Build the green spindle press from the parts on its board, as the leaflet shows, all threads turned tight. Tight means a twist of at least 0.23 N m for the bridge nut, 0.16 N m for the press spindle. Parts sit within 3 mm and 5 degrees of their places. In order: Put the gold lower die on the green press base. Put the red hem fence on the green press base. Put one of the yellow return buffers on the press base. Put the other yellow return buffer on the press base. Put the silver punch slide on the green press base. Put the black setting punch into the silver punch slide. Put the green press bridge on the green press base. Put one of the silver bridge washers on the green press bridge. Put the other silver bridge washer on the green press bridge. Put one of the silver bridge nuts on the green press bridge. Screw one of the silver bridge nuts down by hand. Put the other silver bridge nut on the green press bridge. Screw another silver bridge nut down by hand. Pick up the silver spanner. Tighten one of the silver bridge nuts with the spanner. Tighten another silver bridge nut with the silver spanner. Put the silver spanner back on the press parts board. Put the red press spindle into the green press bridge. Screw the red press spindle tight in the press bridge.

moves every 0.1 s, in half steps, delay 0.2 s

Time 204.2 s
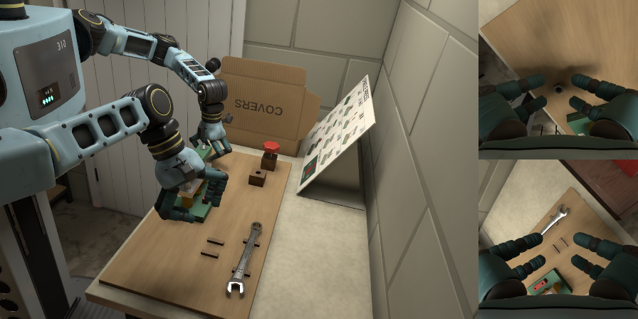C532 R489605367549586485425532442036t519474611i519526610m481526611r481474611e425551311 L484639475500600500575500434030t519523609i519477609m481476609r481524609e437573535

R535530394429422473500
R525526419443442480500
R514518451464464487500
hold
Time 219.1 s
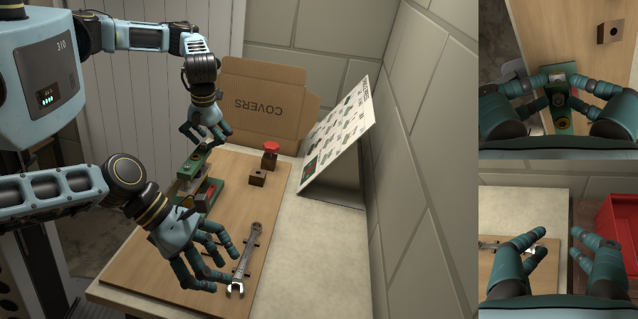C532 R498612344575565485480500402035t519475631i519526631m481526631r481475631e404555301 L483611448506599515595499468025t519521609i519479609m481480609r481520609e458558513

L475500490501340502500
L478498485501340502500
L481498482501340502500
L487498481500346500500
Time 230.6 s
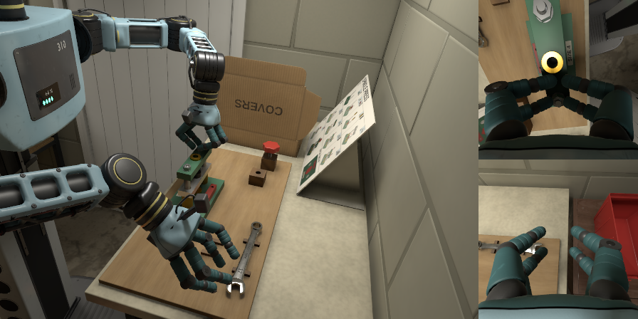C532 R498612344575565485480500402035t519475631i519526631m481526631r481475631e404555301 L479612438492599485412500548005t519511606i519491606m481486609r481515608e455556518

hold
hold
hold
hold
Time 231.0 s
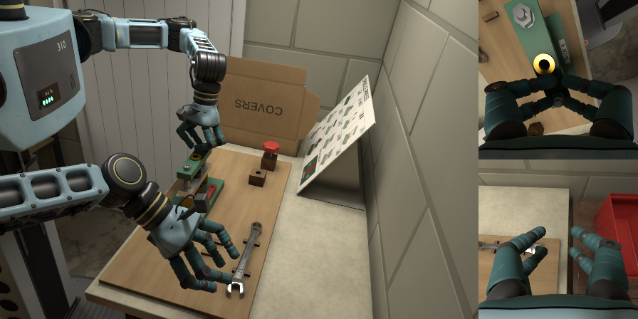C532 R498611344575565485480500402035t519475631i519526631m481526631r481475631e404555301 L478612438490598486419500559005t519511606i519491606m481486608r481515608e456556518

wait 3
L498498501500498500500m500505497r500495497
L498498501500496500500t500502501i500497501m500502498r500498498
Lt500507502i500492502m500497500r500502500
L500498500500488500500t500509503i500490503m500494501r500505501
L506498498500448500500t500507502m500494501r500505501
L514500496500402500500i500495502
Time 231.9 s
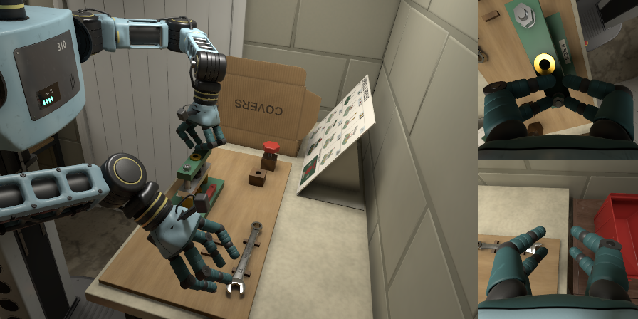C532 R498612344575565485480500402035t519475631i519526631m481526631r481475631e404555301 L479612438490598485418500557010t519514607i519488607m481485609r481516608e456556518

L520500497500366500500i500497501m500498500
L523500500500348500500e497492505
L524498504500342500500i500499500e498490507
L523498509498340501500e500490500
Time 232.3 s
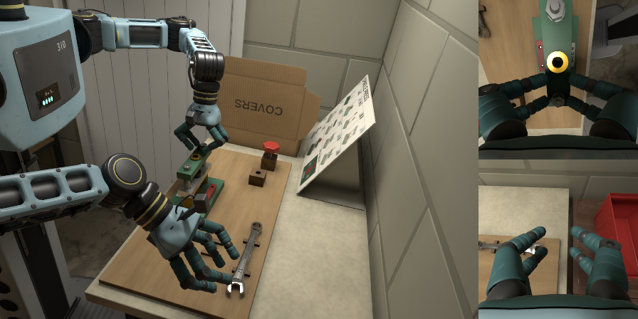C532 R498612344575565485480500402035t519475631i519526631m481526631r481475631e404555301 L481612438496599483402500521024t519520609i519480609m481480609r481520609e455556519

L520498513498338499500
L517498518499338498500
L512500524500338500500
L509500527500338500500
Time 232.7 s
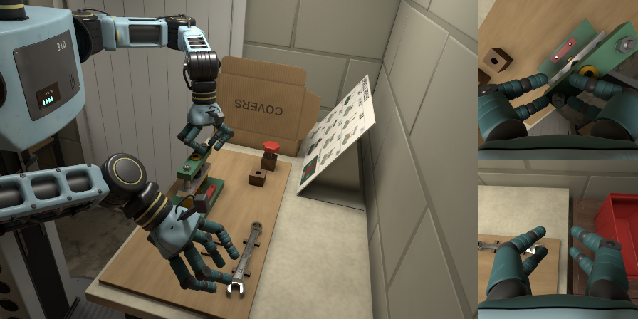C532 R498612344575565485480500402035t519475631i519526631m481526631r481475631e404555301 L485612439510599486420500441025t519521609i519479609m481479609r481521609e455554519

L503500526500338500500
L497498528499338498500
L490498525499338498500e511498479
L486498524500338500500
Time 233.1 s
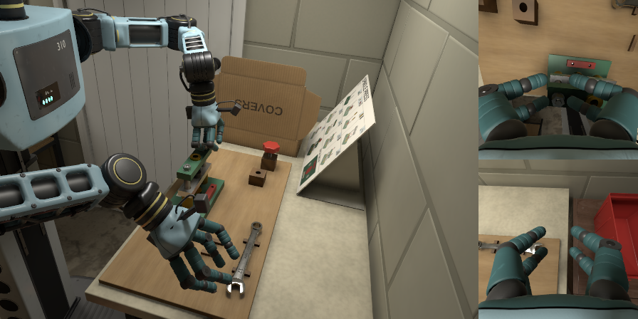C532 R498612344575565485480500402035t519475631i519526631m481526631r481475631e404554301 L487612442516599499493500400025t519521609i519479609m481479609r481521609e456555517

L481498522500338500500
L478500518502340499500
L474500513502340499500
L473500507502340501500
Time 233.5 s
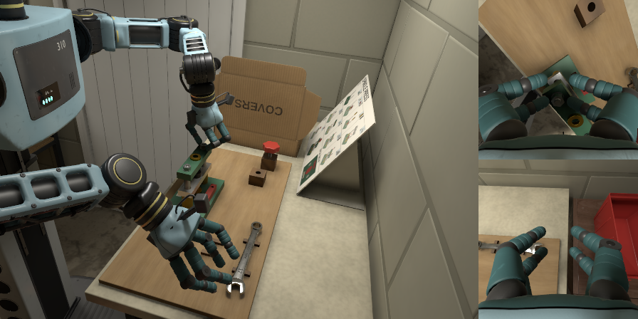C532 R498612344575565485480500402035t519475631i519526631m481526631r481475631e404554301 L485612446512599511572499431025t519521609i519479609m481479609r481521609e458555514

L471500501501338502500
L472498495501338502500
L475498490500338500500e499512498
L476500486500338500500e497508505
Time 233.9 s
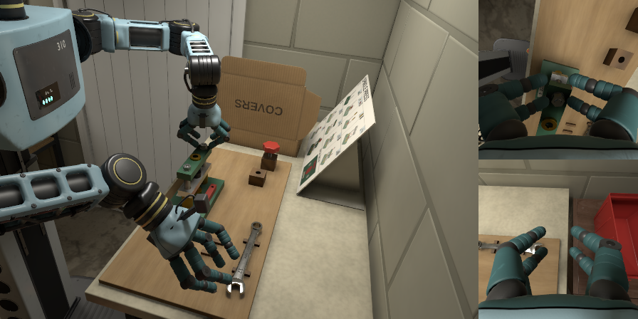C532 R498612344575565485480500402035t519475631i519526631m481526631r481475631e404554301 L481612448498599517600500510025t519521609i519479609m481479609r481521609e458557512

L481500482500338500500
L485500481500346500500
L490498486499388502500
L494498491499434502500
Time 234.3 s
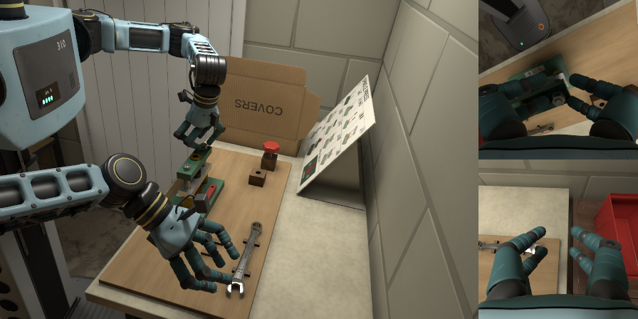C532 R498612344575565485480500402035t519475631i519526631m481526631r481475631e404554301 L477612445486599510557500582025t519521609i519479609m481479609r481521609e458559512

hold
hold
hold
hold
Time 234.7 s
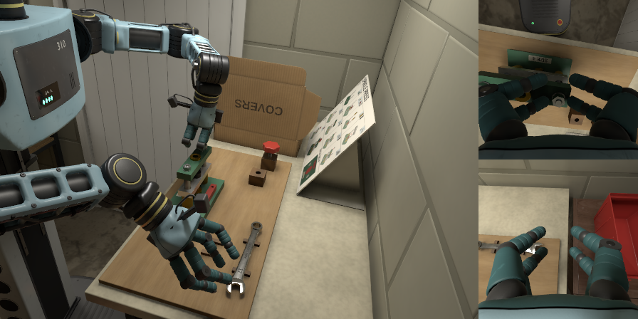C532 R498612344575565485480500402035t519475631i519526631m481526631r481475631e404554301 L476612443483598502511500599025t519521609i519479609m481479609r481521609e457560514

L499500502500502500500t500495500i500505500m500505500r500495500
L499500502500504500500
L499500502500506500500t500495500i500505500m500505500r500495500
L499498504499514498500t500495500i500505500m500505500r500495500
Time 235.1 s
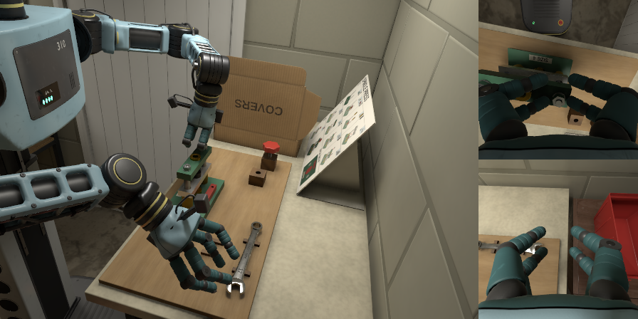C532 R498612344575565485480500402035t519475631i519526631m481526631r481475631e404554301 L476612443482598502510500599021t519518609i519481609m481481609r481519609e457560514

L501498510499552498500t500495500i500505500m500505500r500500499
L504498515499598498500t500500499i500502498m500502498r500498498
L509500520500634500500t500500498i500503497m500504496r500495496
L514500521502652499500t500499497i500504496m500506495r500492495
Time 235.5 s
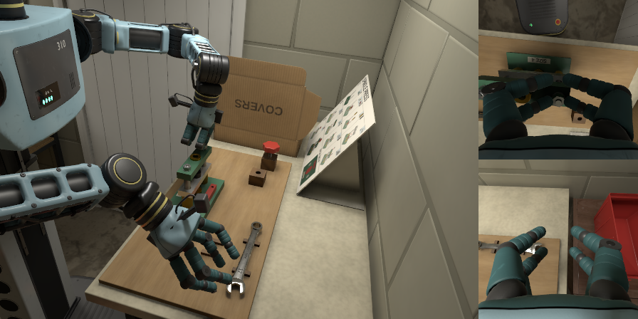C532 R498612344575565485480500402035t519475631i519526631m481526631r481475631e404554301 L476612444483599504525501597009t519512609i519487609m481485610r481516610e457560513

L519500518502658499500t500498498
L522498515502660499500r500494496
L525498508500660500500i500501500
L526498504499660498500
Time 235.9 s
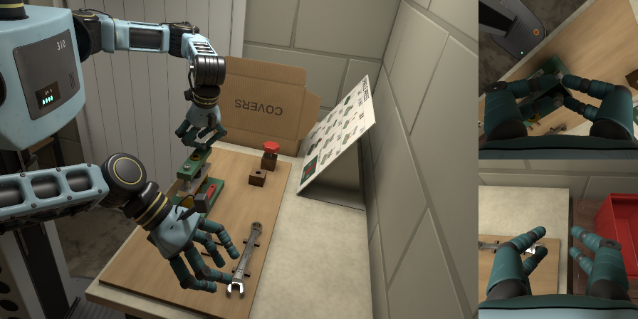C532 R498611344575565485480500402035t519475631i519526631m481526631r481475631e404554301 L479612447491599515586500550005t519512606i519490606m481486609r481515609e458559512

L524498498499662498500e498484507
L523498492499662498500i500499500e495482514
L521498486501662498500e494484516
L518498483501662498500e493490514
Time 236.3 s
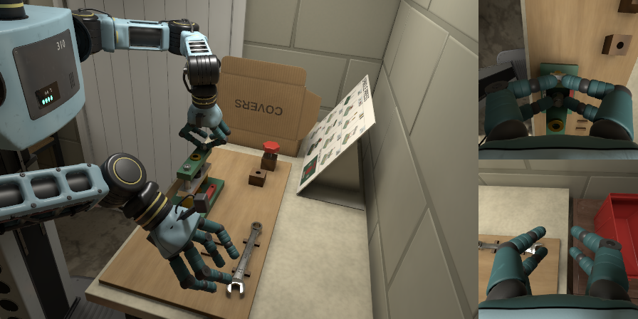C532 R498611344575565485480500402035t519475631i519526631m481526631r481475631e404554301 L483612448506599516594500467004t519511606i519491606m481485609r481515608e458557512

L513498478501662498500e492494517
L508498475500660500500e492494517
L502498475500660500500m500506496
L497498474500660500500
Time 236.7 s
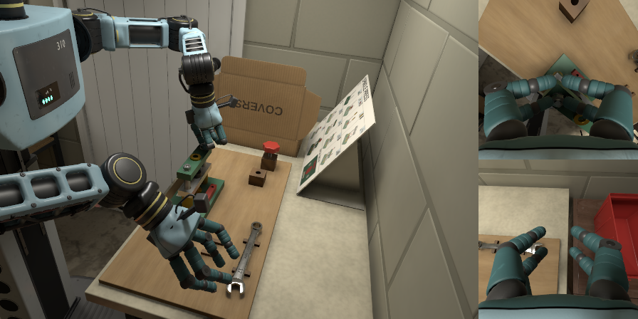C532 R498611344575565485480500402035t519475631i519526631m481526631r481475631e404554301 L486612445516598506535500406005t519511606i519490606m481485609r481514608e457555515

L490498476499662498500
L486498477499662498500
L480500480500662500500
L478500485500662500500r500495497
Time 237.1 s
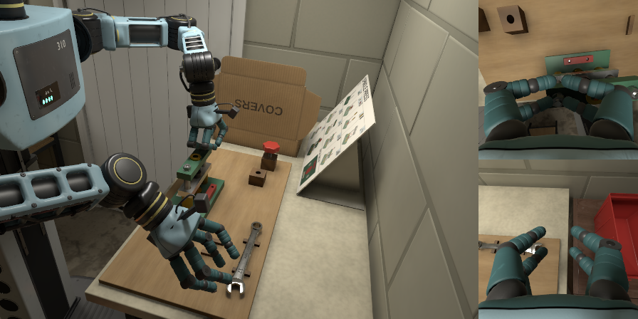C532 R498612344575565485480500402035t519475631i519526631m481526631r481475631e404554301 L486612440515598492452500412005t519511606i519490606m481485609r481514608e456554518

L475498490500662500500
L472498495498662501500
L471498501500662500500e504500493
L473500507500654500500
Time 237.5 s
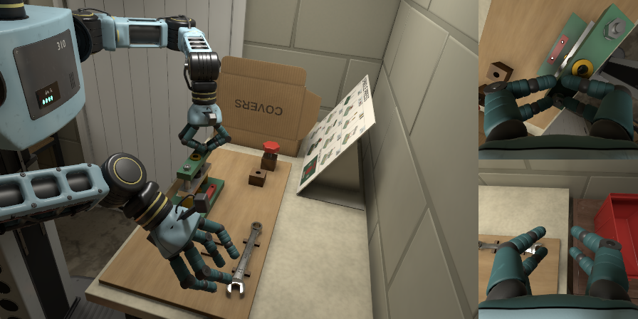C532 R498611344575565485480500402035t519475631i519526631m481526631r481475631e404554301 L483612438504599483402500480005t519511606i519490606m481486608r481515608e455555519

L481500507500614500500
hold
L494498502
L496498501
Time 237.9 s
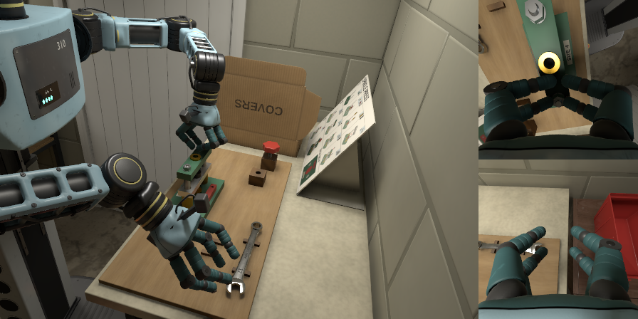C532 R498612344575565485480500402035t519475631i519526631m481526631r481475631e404554301 L479612438492598484412501548005t519511606i519490606m481486608r481515608e455556518

hold
hold
hold
hold
hold
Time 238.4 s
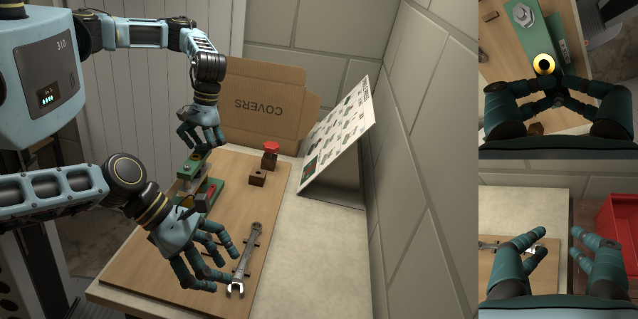C532 R498612344575565485480500402035t519475631i519526631m481526631r481475631e404554301 L479612438490598486419500558005t519511606i519490606m481486608r481515608e456556518

hold
Lm500505497
L498498501500498500500t500502501i500498501m500502498r500497498
L498498501500496500500t500506502i500493503m500497500r500502500
L499498498500486500500t500509502i500490503m500494500r500505500
L507500496500448500500t500507502m500494501r500506501
L515500494500402500500
L520500497500366500500
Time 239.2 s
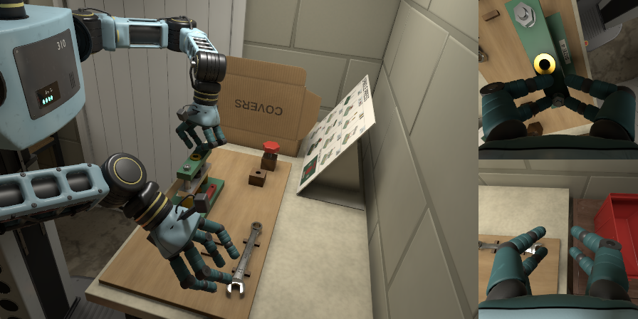C532 R498612344575565485480500402035t519475631i519526631m481526631r481475631e404554301 L479612438490598485417500556016t519517608i519485608m481483608r481517609e456556518

L523500500500348500500r500501500
L522498507500342500500e498490507
L523498510498340501500e500488500
L520498515498340499500
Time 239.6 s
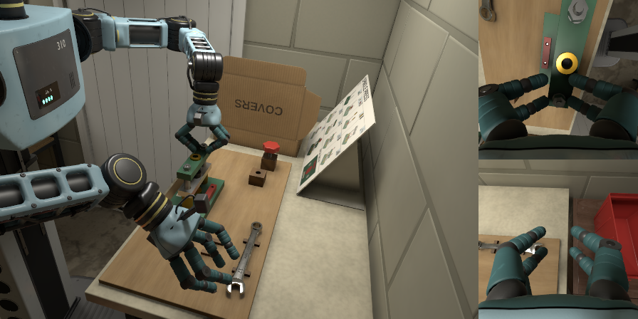C532 R498612344575565485480500402035t519475631i519526631m481526631r481475631e404554301 L482612437500599483400500501024t519520609i519480609m481479609r481521609e455556519

L517498518498338499500
L512500524500338500500
L508500525500338500500
L503500526500338500500
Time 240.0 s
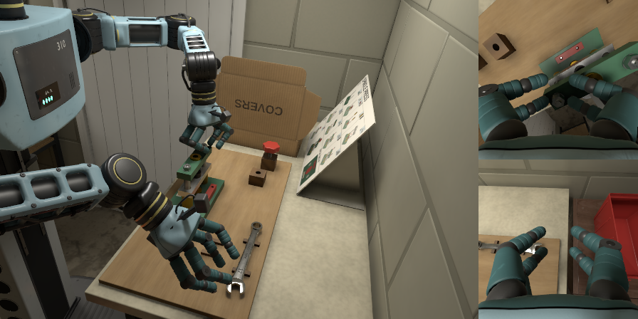C532 R498611344575565485480500402035t519475631i519526631m481526631r481475631e404554301 L486612439513598488434500425024t519520609i519480609m481479609r481521609e455554519

L497498528500338500500
L491498527500338500500e511498479
L486498524500338500500e512500474
L481498522502338499500
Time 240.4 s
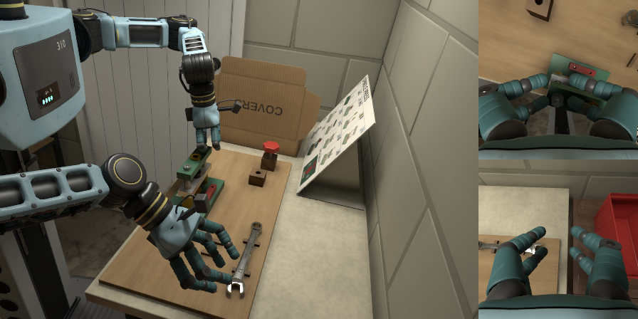C532 R498612344575565485480500402035t519475631i519526631m481526631r481475631e404554301 L487612443517599502515500401024t519520609i519480609m481479609r481521609e457555516

L478500518502338499500
L474500511502340499500
L473500507500340500500
L471498501500338500500
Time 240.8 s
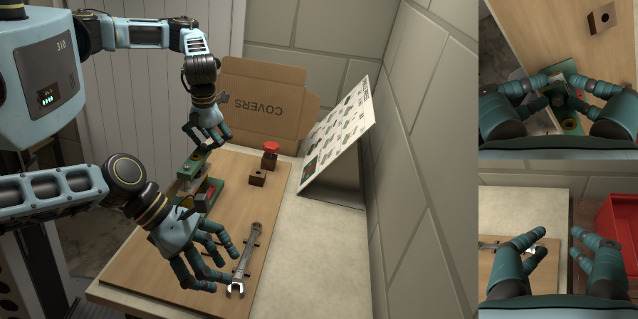C532 R498612344575565485480500402035t519475631i519526631m481526631r481475631e404555301 L485612447510599513579500439024t519520609i519480609m481479609r481521609e458555513

L472500497501338502500
L475498490501338502500
L478500485501340502500
L481498482500340500500e496508507
